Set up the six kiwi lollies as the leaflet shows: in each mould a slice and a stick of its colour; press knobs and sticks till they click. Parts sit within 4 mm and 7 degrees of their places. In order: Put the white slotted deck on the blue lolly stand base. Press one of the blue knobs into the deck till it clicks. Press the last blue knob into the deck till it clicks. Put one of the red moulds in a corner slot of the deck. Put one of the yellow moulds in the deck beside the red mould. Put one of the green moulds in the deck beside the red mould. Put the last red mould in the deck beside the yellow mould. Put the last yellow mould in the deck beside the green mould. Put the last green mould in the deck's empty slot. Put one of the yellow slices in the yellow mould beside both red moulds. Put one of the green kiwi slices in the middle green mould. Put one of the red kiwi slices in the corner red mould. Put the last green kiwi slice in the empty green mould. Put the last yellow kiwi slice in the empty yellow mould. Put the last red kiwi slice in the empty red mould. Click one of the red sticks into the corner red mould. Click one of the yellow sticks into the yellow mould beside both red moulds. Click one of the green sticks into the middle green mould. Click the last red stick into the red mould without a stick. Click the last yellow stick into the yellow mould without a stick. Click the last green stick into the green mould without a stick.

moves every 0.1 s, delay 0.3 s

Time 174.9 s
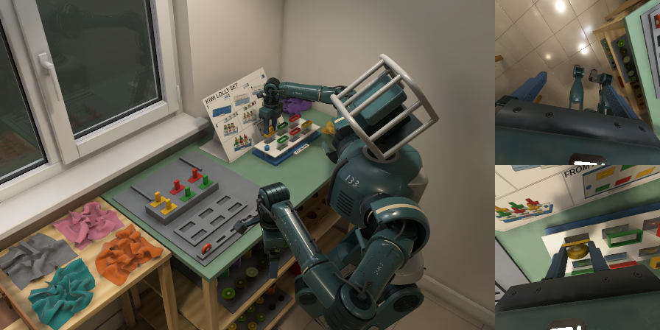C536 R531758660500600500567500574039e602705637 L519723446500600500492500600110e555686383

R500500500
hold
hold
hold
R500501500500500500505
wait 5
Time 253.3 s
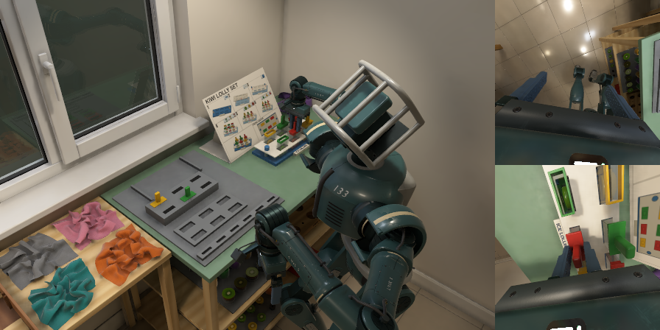C536 R559757663500600500427500568024e614702613 L517723427500600500476500597110e563687370

R496463497e498487501
R487473490e494490504
R476486481
R465498473
R459502469499499500500
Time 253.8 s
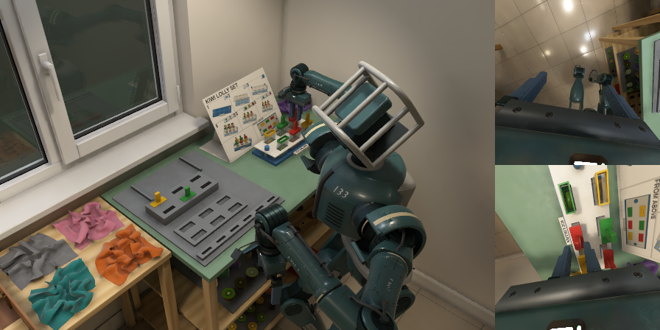C536 R557741662500600501427499568024e614697614 L517722427500600500476500597110e563687370

R457505467e481502512
R456505466e478503513
R456505466e474503514
R456504466
R457504466
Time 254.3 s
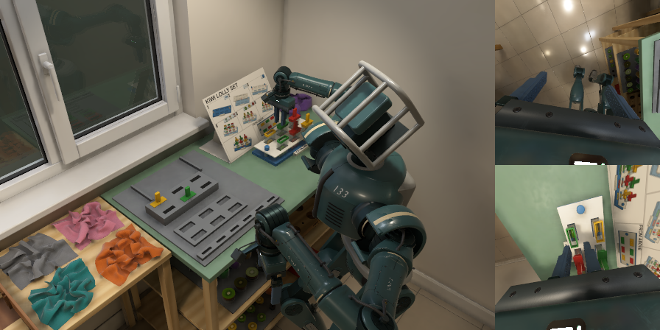C536 R538740647500600500426500568024e607695618 L517723427500600500476500597110e563687370

R457504466
R456505467e460504512
R456505467
R457505466500499500500
R457504466
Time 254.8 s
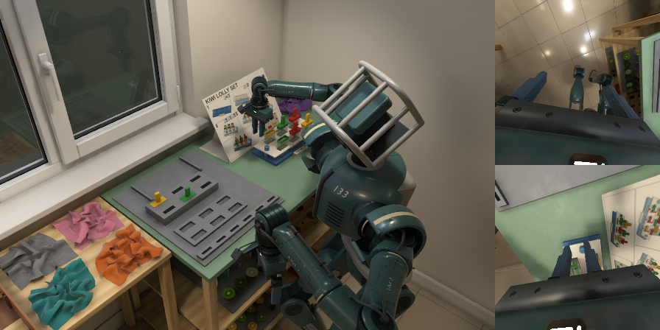C536 R514742629500600500426500568024e590695625 L517723427500600500476500597110e563687370

R457504467
R457505467
R457505466
R456504466499499501500
R456504467
